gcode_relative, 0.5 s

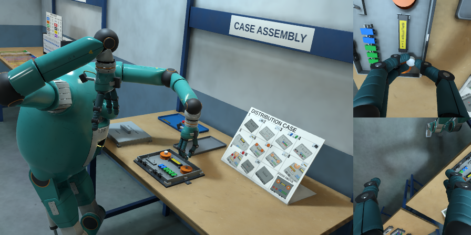R 298 -400 381, 1 0 -100, 0 100 0, 126, tips 0 -75 146, 12 74 147, -12 74 147. L 516 62 74, -1 0 -100, 64 76 -1, 9, tips 0 13 145, 12 -12 147, -12 -13 146. Base. Camera 678 -1378 780, -15 93 -34, 98 19 9

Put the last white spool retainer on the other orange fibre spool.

T2 G91 G1 X8.1 Y-33.1 Z-8.6 A0.2 B-0.3 C-1.2 S0.0
